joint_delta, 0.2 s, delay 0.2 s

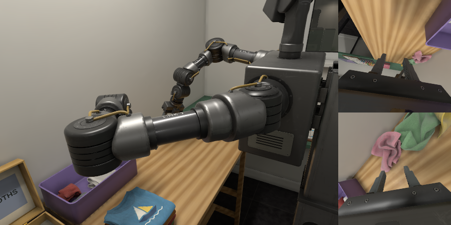R joints 101 16 -122 95 -55 -19 18, 628 -141 156, 48 0 -88, -44 -87 -24, 50. L joints 86 57 -89 115 -54 17 62, 466 206 217, 0 -64 -76, 100 0 1, 46. Torso joints 757. Base. Camera -52 793 662, 54 -76 -37, -82 -57 -4

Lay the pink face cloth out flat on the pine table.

R507503502523491490517500 L502509503521500491509500 B548498454
